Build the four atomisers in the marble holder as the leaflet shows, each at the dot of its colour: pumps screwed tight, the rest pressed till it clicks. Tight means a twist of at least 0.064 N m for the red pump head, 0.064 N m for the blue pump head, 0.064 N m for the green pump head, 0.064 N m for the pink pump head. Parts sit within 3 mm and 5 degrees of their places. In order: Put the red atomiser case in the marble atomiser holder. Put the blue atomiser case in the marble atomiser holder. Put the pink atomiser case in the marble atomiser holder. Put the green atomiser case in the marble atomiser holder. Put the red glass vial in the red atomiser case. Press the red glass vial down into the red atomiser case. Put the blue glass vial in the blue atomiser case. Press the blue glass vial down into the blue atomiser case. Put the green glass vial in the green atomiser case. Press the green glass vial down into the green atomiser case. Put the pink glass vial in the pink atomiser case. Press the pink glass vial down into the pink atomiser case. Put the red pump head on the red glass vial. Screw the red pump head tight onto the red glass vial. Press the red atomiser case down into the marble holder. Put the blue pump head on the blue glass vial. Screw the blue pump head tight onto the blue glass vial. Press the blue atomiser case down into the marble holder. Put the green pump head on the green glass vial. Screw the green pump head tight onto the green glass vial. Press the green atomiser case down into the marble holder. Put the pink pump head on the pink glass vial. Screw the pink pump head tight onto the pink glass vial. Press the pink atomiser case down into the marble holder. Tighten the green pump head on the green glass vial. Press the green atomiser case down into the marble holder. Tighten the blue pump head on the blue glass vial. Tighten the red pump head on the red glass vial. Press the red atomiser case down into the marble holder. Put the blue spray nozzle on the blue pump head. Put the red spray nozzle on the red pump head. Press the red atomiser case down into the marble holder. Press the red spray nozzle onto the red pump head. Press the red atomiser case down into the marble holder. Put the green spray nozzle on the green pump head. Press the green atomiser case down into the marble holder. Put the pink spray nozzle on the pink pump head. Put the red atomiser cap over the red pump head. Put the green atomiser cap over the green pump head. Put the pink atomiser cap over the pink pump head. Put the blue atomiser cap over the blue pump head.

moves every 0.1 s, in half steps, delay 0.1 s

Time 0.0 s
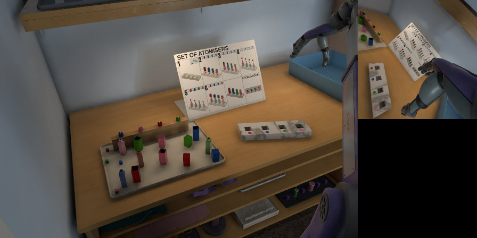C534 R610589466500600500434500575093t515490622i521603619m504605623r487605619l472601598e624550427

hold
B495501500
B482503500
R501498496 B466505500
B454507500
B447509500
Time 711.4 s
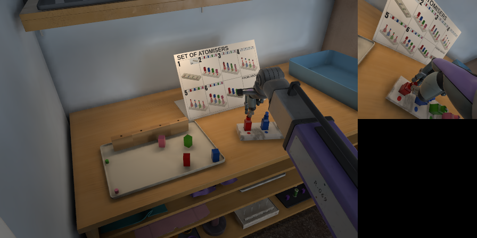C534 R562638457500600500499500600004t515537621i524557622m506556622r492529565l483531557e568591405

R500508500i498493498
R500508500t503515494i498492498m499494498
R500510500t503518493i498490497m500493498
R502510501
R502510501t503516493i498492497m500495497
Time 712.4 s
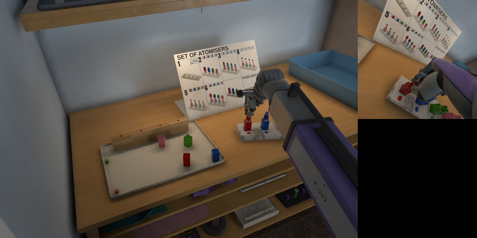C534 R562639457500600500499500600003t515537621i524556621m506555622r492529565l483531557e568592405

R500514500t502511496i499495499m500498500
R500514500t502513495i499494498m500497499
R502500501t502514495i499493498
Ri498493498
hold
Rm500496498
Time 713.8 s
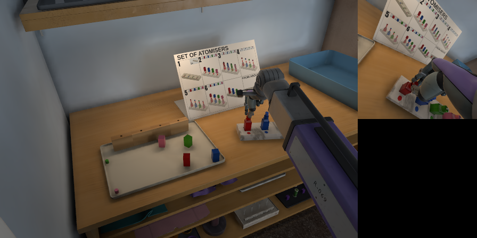C534 R562638457500600500499500600003t515538621i524556622m506556622r492529565l483531557e568592405

R501494498t501506498i499497499
R501494498m500499500l500500502
Rt501505498r499500500
Rl501500503
Rm501499499r500500501l501500503
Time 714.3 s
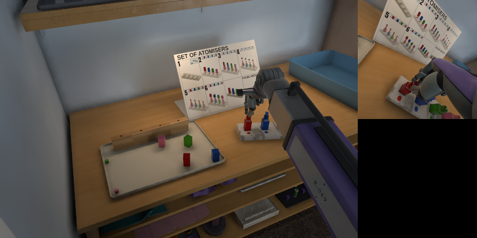C534 R562638457500600500499500600004t515537622i524557622m506556623r492529565l483531557e568591405

Rr500500501l501500503
hold
hold
Rt501507498i498496499r500500498l501500501
R500500500r500500497l501500500
Rl501500499
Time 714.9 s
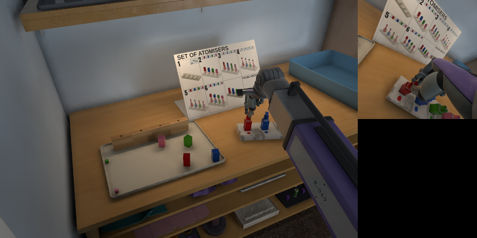C534 R562638457500600500499500600005t515537622i524557622m507556622r492529567l483531560e568591405

Rt502509497i499495499m500498500r499500497
Rm500498499r499500497l500500499
Ri499494498
Rr500500497
hold
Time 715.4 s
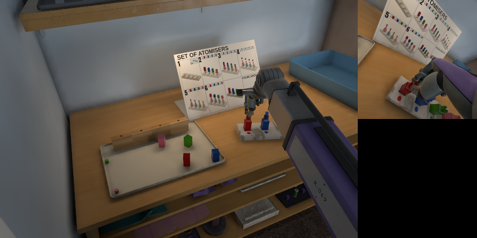C534 R562638457500600500499500600004t516538622i524557622m507556622r492529565l482531557e568591405

Rt501504499i499497500m500499500r500500499
Rt500499500i500500501m500499500r500500501
Rm500501500
Rt500499500i500501500
Rt500499500m500502500
Ri500501500m500502500
Rt500495500i500505501m500506500l500500501
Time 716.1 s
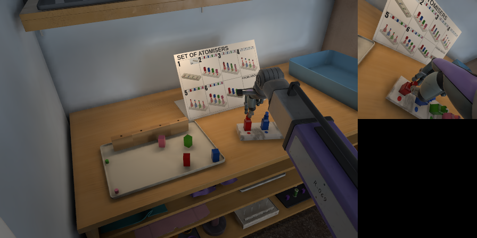C534 R562638457500600500499500600008t516535622i524559622m506558622r492529565l483530558e568591405

Rt500492500i500509501m500510500r499501506l500499504
Rt500489500i500511501m500511501r499501507l500501508
Rt500489500i500511500m500511501r500501505l500501506
Rr500501503l500501504
Ri500503499m500504500r500501503l500501502
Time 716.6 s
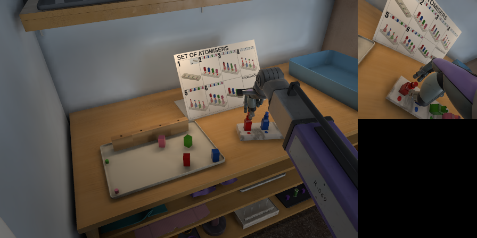C534 R562638457500600500499500600034t515523622i524572624m507572623r492530572l482531564e568591405

Rl500501502
Rr500501503l500501502
R501510498r500501503l500501505
R502530501
R502544501500502500500
R502550501
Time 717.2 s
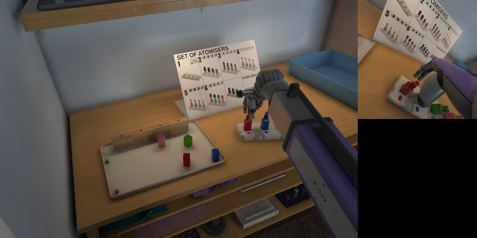C534 R562640457500600500499500600038t515521622i524574623m507574623r492532577l482532569e568593405

R500538500
R500520500
hold
hold
Rt500502500m500498500
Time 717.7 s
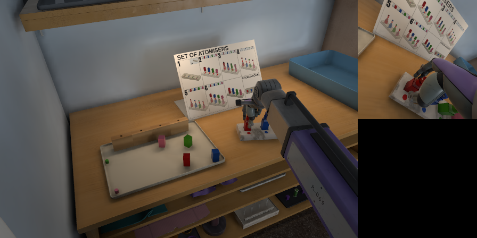C534 R562648458500600500500500600038t515521622i524574623m507574623r492532578l482532570e568600405

Rt500505500i500496500m500495500
Rm500495500
Rt500505500m500495500
Rt500504500i500496500m500495500
Rt499504500m500495500
Rt499504500i500496500m500494500
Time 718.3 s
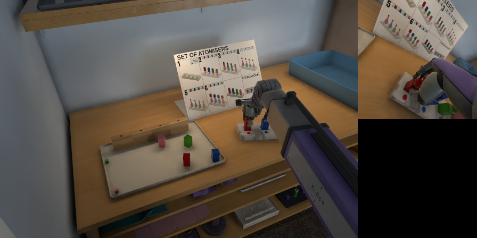C534 R562648458500600500500500600025t516527622i524568623m507566623r492532578l482532570e568600405

Rt500504500i500496500m500497500
Rt500499500i500496500m500500499
Ri500496500
Rt500506498i499499499m500495498
Rt502517495i499496499m499490498r500499497l501500498
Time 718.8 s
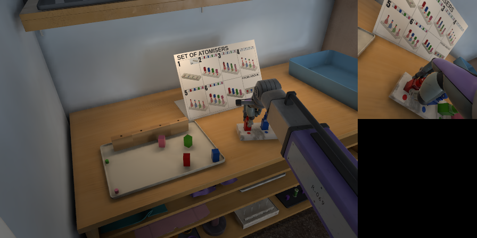C534 R562648458500600500500500600023t515527622i524564623m507565623r492532578l482532570e568600405

Rt503525491i498491498m499487496r500499496l501499496
Rt503526490i498489497m499487495r500499496l502499496
Rt502525490i498488497m499486494r500499496l502499496
Rr500499496l502500496
Rr500499496l501499496
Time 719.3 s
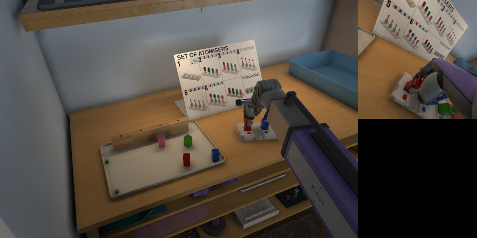C534 R562648458500600500500500600019t516530622i523564623m506563623r492531574l483531565e568600405

Rr500499496l501499496
Rr500499496l500499496
Rr500499496
R501498498502498499500r500499496
R499496498503494497500r500500496l500501499
R499494496503494497500
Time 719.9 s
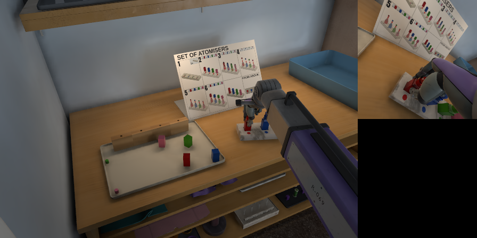C534 R562648458500600500500500600019t515530622i523564623m506563623r492529568l483530559e568600405

hold
Rt501524491m500485494r500500497l501500499
hold
hold
R500500500
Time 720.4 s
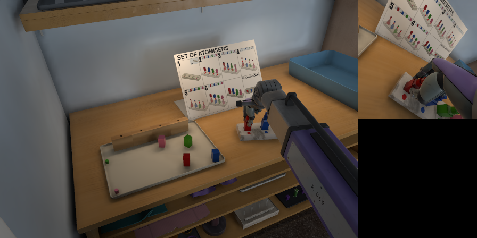C534 R562647457502600502497498600019t515530622i523564623m506563623r492529565l483531556e568600404

R500502500
R501504498
R501504498
R501506498
R500508500
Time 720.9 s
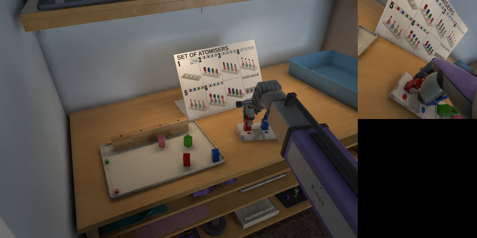C534 R562648457502600502497498600019t515530622i523564623m506563623r492529564l483531556e568600404

R501510498
R501512498
R501514498
R500516500
R500518500
R500500500500500500500
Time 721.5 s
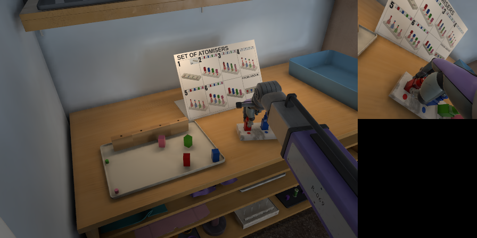C534 R562649457502600502497498600018t515530622i523564623m506563623r492529564l483531556e568601404

Rt503524490m499486494
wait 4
Rt502522491i499490497m500487494
R501502498t501510497i500495499m500494498r500500499
Rt500499500i500501500m499500500r500500501
Rm499500500r499500500
Rt500499500m500501500r500500499
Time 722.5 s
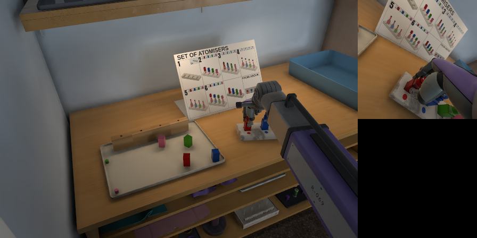C534 R562648457502600502497498600021t515529622i523565623m506565624r493529565l484531556e568601404

Rt500499500i500501500r500500499
Rt500498500i500502500m500502500
Rt500495500i500506500m500506499r500500502l500500502
Rt500493500i500507500m500509499r499500503l499500505
Rt500495500i500505500m500506499r499502509l499501510
Rl499501507
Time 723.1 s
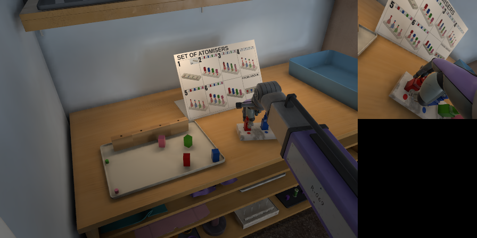C534 R562649457502600502497498600032t515524622i523571623m506571623r492529567l483530558e568601404

Rr500501505
Rm501499500r500501503l500501502
R501486498r500501504l500501506
R501470498
R500448500
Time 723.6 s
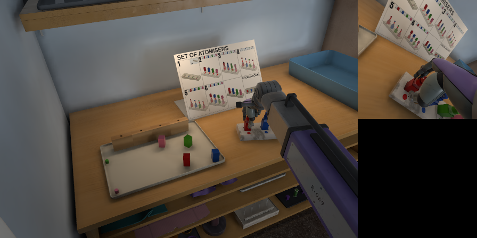C534 R562647457502600502497498600037t515522622i523573623m507573623r492531577l482532568e568601403

R500436500
R500438500
R501450498
R500468500
hold
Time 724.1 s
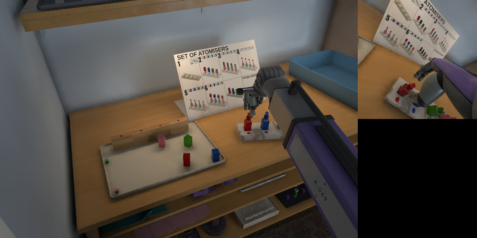C534 R562635457502600502497498600037t515522622i523573623m507573623r492531578l482532570e568590404

hold
R501498498
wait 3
Rt500499500i500503500m499499500
Rt500491502i499511500m499491497
Rt500480502i496522498m498479486
Rt500473500i494525496m500469472
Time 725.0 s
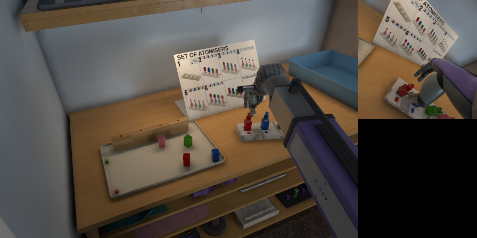C534 R562634457502600502497498600042t515517623i523580623m506568621r492531578l482532570e568588404

Rt500477498i494519495m501475473
Ri496510497m502485478
Rt500494499
Rm500497494
Rt500501500
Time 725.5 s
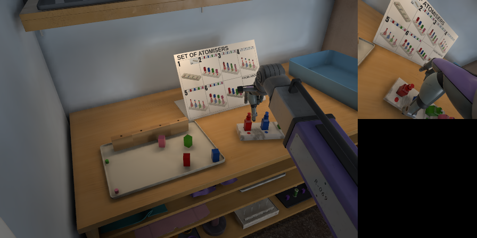C534 R562634457502600502497498600065t515490622i516603619m507537588r492531578l482532570e568588404

R490488497500498500500t500505500i499497501
R477474493t500509500i499493502
R448466487498494499500t500510500i499491503
R417468478498492499500t500511500i500490503
R393476473500490500500t500511500i500490502
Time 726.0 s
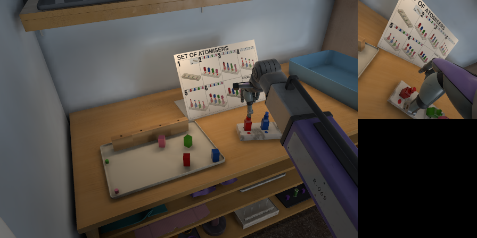C534 R555629456502600502495498600051t515500622i515596621m506536587r492531578l482532570e564585403

R384486470499490502500t500511500i500490502
R381494471499490502500t500509500i500489501
R381496471499492502500t500507500i500489501
R381498471499490502500t500505500i500489500
R380498469498490501500t500504500i500489500
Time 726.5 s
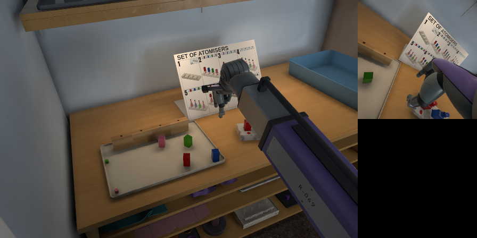C534 R530627449502600502488498599031t515513622i515581623m506536587r492531578l482532570e544582398

R382500469498490501500t500505500i500493500
R382498469499490502500t500506500i500493500
R383500472499490502500t500507500i500493500
R381498471499490502500t500508500
R381500471499490502500t500505500
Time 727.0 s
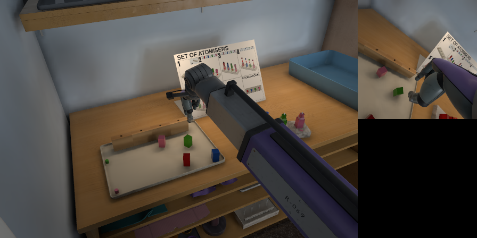C534 R498627441501600501479499598014t515522622i515567623m506536587r492531578l482532570e521582393

R384502470499490502500t500505500
R382506469499490502500t500501499i500499500
R382508469499490502500t501507498i501493499m500500498r500499498l501500499
R384512470499490502500t500502500i500501500m500501500r499500500l500500501
R386518471499490502500t500502500
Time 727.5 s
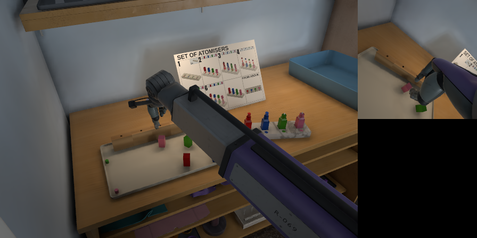C534 R469628434501600501471500596004t515529621i516562622m506536586r492531578l482532570e498583389

R384524470499490502500i499504501m500500501
R387528473499490502500
R389534472499490502500
R393544473499492502500
R401554475499492502500
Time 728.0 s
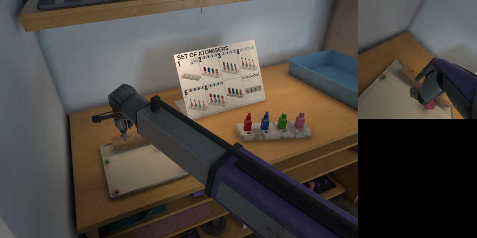C534 R441636426501600500464500593006t515530622i515565623m506536587r491531578l481532571e475588385

R411566478499490502500
R434568483
R462560489499494502500
R487536496499496502500
R499516498
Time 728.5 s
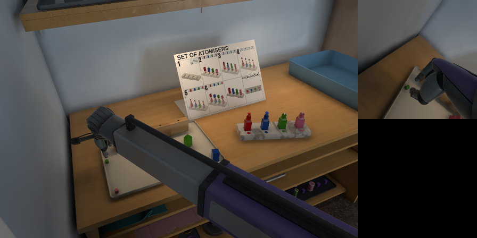C534 R424650422501600500459501591006t515530622i515565623m506536587r491532579l481532571e459601383

hold
hold
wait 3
R506496502
hold
R506496502
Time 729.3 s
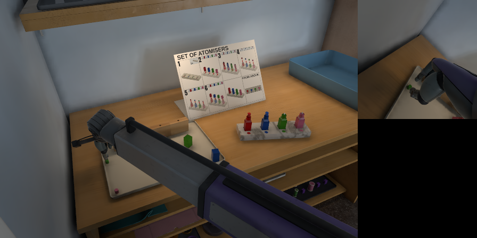C534 R424652422500600499458501591006t515530622i515565623m506536587r491531579l481532571e459603383

hold
hold
hold
R501510498
R499522498
R499528498502500501500
